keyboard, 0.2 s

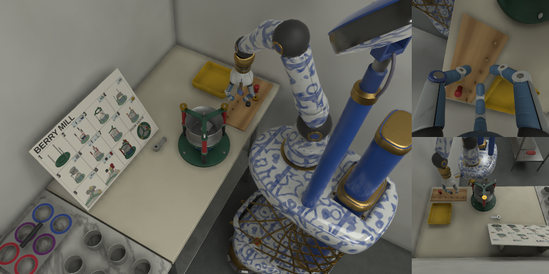R 139 1129 1002, -1 100 0, -80 -1 60, 39, tips 0 -28 147, 24 14 147, -24 14 147. Base. Camera 1222, 0 82 58, 100 -1 0

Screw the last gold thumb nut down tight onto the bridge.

> d21 f15 w14 q16
